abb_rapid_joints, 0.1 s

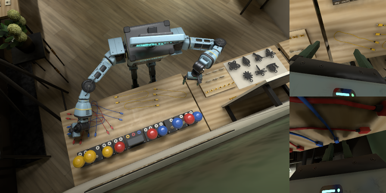R joints 108 56 -118 43 60 -60 -80, 529 -771 830, 0 -73 -69, 100 0 0, 28. L joints 126 75 -86 136 93 -89 44, 385 300 1003, 19 -5 -98, -29 -96 0, 110. Torso joints 410. Base. Camera 835 -269 2208, -33 13 -94, 24 97 5
T_ROB_R: MoveAbsJ [108.1,55.6,-117.6,43.0,60.3,-60.3,-80.3], vmax, fine, tool0;
T_ROB_R: g_MoveTo 27.8;
T_ROB_L: MoveAbsJ [125.5,74.9,-85.9,135.8,93.0,-89.3,44.2], vmax, fine, tool0;
T_ROB_L: g_MoveTo 110.0;
Set_torso [410.0];
Set_base [0.0,0.0,0.0];

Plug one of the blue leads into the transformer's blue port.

T_ROB_R: MoveAbsJ [105.1,53.5,-116.7,37.4,62.0,-57.7,-82.3], vmax, fine, tool0;
